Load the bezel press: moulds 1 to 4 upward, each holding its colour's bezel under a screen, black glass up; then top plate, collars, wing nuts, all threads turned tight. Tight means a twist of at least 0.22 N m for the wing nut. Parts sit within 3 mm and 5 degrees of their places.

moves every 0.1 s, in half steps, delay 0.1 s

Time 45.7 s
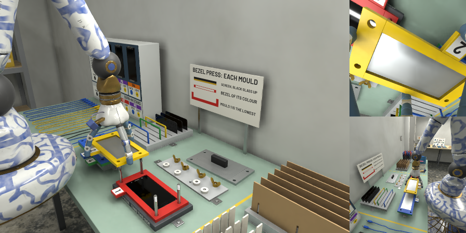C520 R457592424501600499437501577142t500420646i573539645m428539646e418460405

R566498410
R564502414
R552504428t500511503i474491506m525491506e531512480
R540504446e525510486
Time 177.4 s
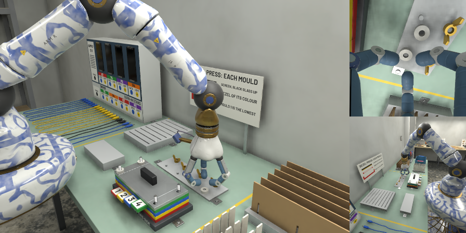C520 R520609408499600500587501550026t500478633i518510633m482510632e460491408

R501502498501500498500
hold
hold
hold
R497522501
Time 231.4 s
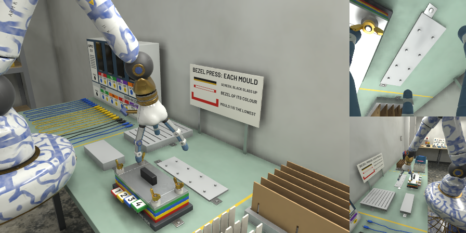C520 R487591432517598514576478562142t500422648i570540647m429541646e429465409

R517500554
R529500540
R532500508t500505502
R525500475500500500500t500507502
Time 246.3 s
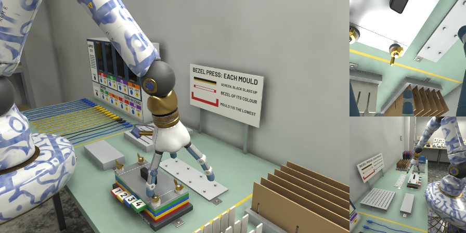C520 R502591395516598513575480562142t500411644i570540647m429541646e438469393

R522500471t500507503
R509500448t500507503
R493500442t500505502
R477502449
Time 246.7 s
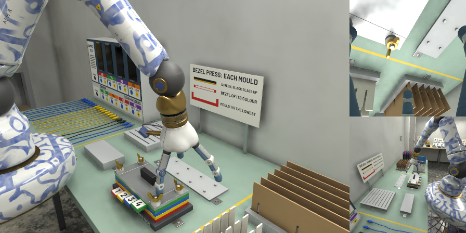C520 R506591391516598513576480561142t500421648i570540647m429541646e440471391

R468500479t500496499
R469500511t500493498
R485500542t500493497
R498500555t500494497
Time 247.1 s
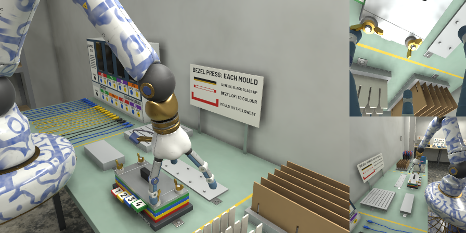C520 R501592386516598513575479562142t500422649i570540647m429541646e437469388

R503500542t500497498
Rt500502501
Rt500505502
Rt500507503
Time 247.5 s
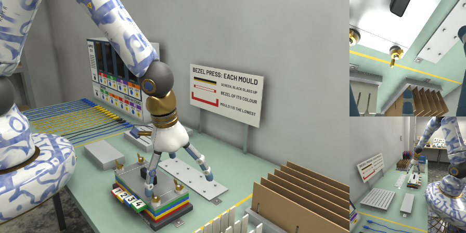C520 R501592394516598513575480563142t500411643i570540647m429541646e437469392

R499494502t500508504
R488474493t500509504
R471456491t500509504
R452460522t500507502
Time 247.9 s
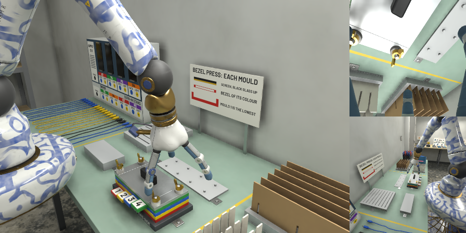C520 R499590393516598513575479562142t500416646i570540647m429541646e435467392

R439478560t500499500
R433486580t500497499
R432488581
R430496581
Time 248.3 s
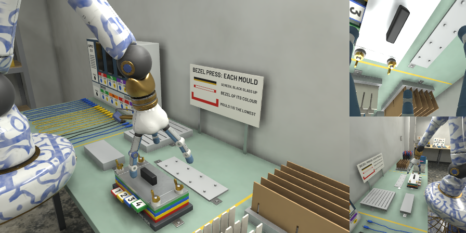C520 R487583404516598513576479562142t500420648i570540647m429541646e423461396

R434504578
R449506561
R464508542
R481506524
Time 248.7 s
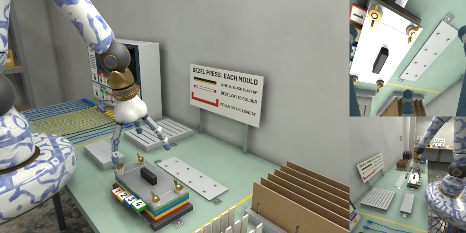C520 R474583420517598513576479562142t500419647i570540647m429541646e414458401

R491502513
hold
R499500502
hold
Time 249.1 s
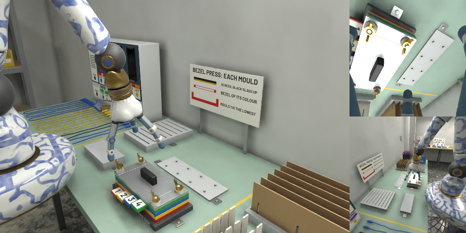C520 R471584423516598513576479562142t500419647i570540647m429541646e413458402

hold
R504522497
R506542501
R511532526
R514510550
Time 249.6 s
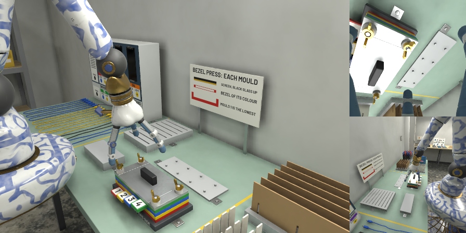C520 R471589423516598513576479562142t500419647i570540647m429541646e418460403

R522500548
R532500529
R531500494t500505502
R519500465t500505502
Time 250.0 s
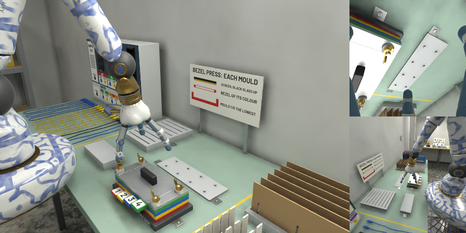C520 R476591432515598513576480562142t500415645i570540647m429541646e423462408

R500500445t500504501
R486500441
R472500458t500497499
R467500485t500494498
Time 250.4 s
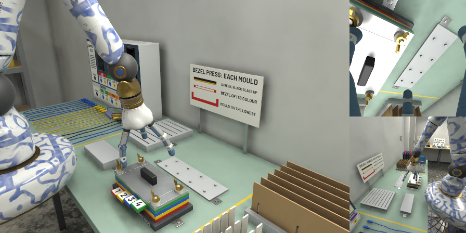C520 R477591422516598514576479562142t500425649i570540647m429541646e423461403

R474500520t500492497
R486500547t500493497
R506500557t500495498
R519500553
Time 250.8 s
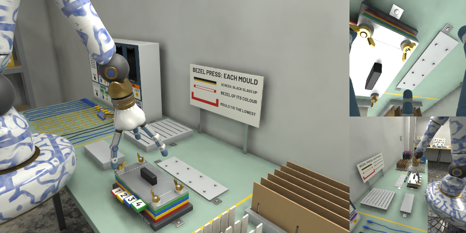C520 R472591425516598513575479562142t500417646i570540647m429541646e420461404

R530500529500502500500
R532500499t500506503
R520500467t500507503
R506500446t500508503
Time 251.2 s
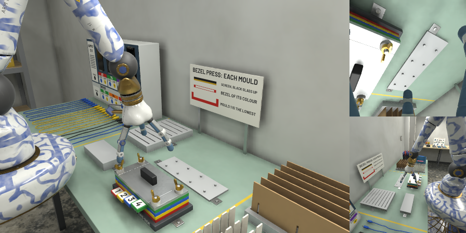C520 R477591431516598513576480562142t500412644i570540647m429541646e424462407

R488500442t500504502
R474502452
R468500483t500495499
R473500517t500493498
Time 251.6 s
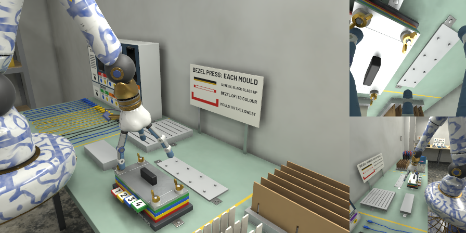C520 R476591420516598513576479561142t500424649i570540647m429541646e422461402

R487500545t500493497
R503500558
R517500552
R530500534
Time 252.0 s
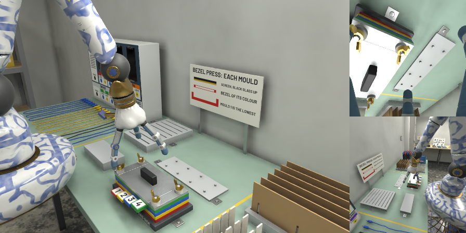C520 R473591427516598513575479562142t500413645i570540647m429541646e421461405

R531500501t500505502
R523500469t500506503
R505500448t500506503
R491500441t500504502
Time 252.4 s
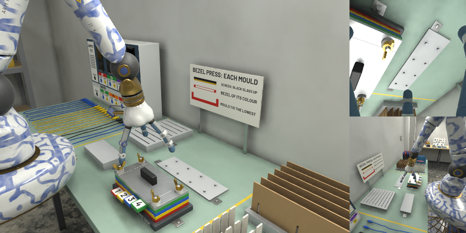C520 R478591429516598513576480562142t500416646i570540647m429541646e424462406

R474502455
R467500480t500494498
R472500515t500493497
R485500542t500493497
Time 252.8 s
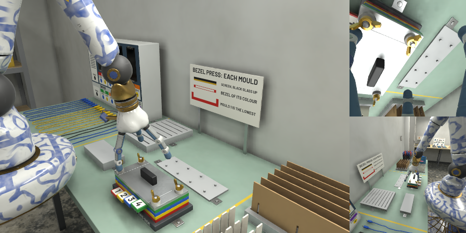C520 R474591420516598513576479562142t500423649i570540647m429541646e422461401

R502500556t500495497
R517500557
R530500534
R533500506t500506503
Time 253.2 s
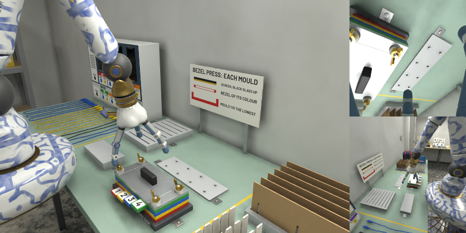C520 R474591430516598513575480562142t500411643i570540647m429541646e422462407

R522500471t500507503
R507500449t500507503
R490500442t500505502
R477500449
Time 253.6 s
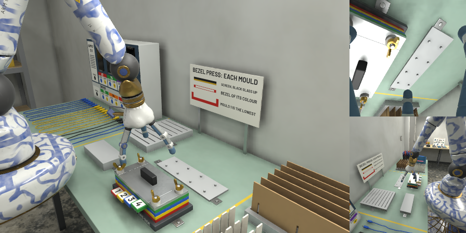C520 R478591426516598513576480561142t500421647i570540647m429541646e424462405

R468500479t500495499
R470500509t500493498
R486502540t500493498
R498502555t500494498
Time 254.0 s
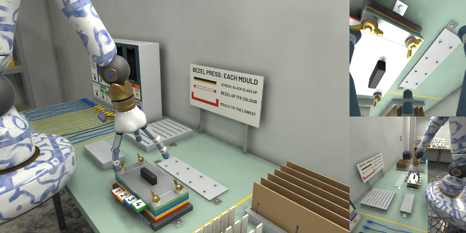C520 R473591421516598513576479562142t500422648i570540647m429541646e421461402

R501500541t500497499
R501498519
Rt500505502
Rt500506502
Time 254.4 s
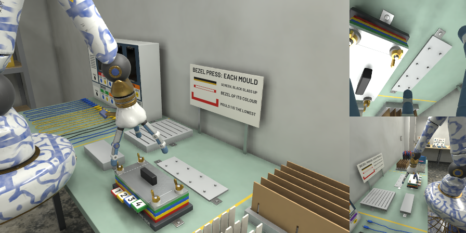C520 R472592429516598513575480562142t500412644i570540647m429541646e422461406

R501498498t500507503i498499500m503498500
R495492484t500506502i493496499m508496500
R490484472500500500500t500505502i490494500m510494500
R489476474497490501500i491495500m510494500
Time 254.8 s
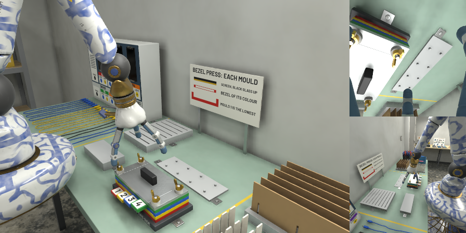C520 R472591428516598513576479562142t500416646i567539647m433539647e421461405

R491472484496476500500i490494500m510494500
R491482491495464502500i490495500m510494500
R490496490495456502500i490495500m510494500
R490502490493452501500i490494500m510494500
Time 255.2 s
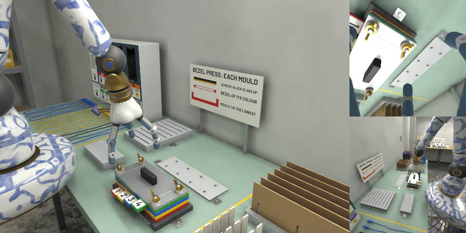C520 R470586424514598513565481574122t500418647i554531647m446531647e415459402

R490504490493452501500i490494500m510494500
R490504490492450502500i490494500m510494500
R490504488492452502500i490494500m510494500
R490504490493452501500i490494500m510494500
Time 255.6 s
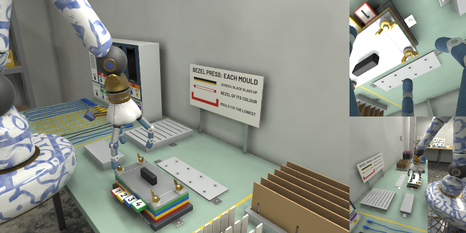C520 R467587421508599512534486593103t500418647i542525647m458524647e416459400

R490504490493452501500i489494500m511494500
R490504490493450501500i489494500m511494500
R489504492493450501500i489494500m510494500
R490504490493452501500t500514501i497498499m503498499
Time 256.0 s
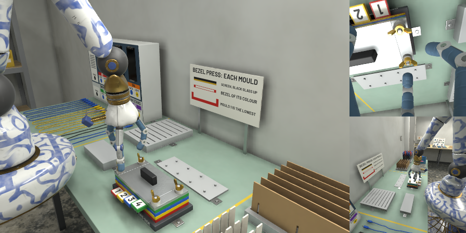C520 R465588419504600508498492600084t500418646i530517647m471517647e417459399

R490504490493452501500t500512500i498499500m502499500
R489504492493452501500t500513500i497498500m502499500
R489504492493454501500t500512499i497498500
R489504492493460501500t500515500m502499500
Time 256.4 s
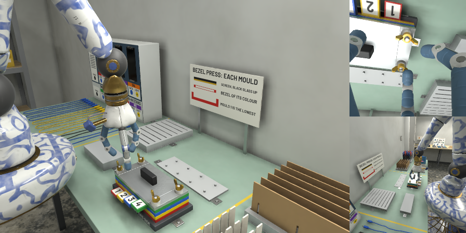C520 R462589417501600504462497592068t500431647i525514647m475514647e417459399

R490502493495466502500t500517500
R496500495497480501500t500515500
Rt500512500
Rt500512500
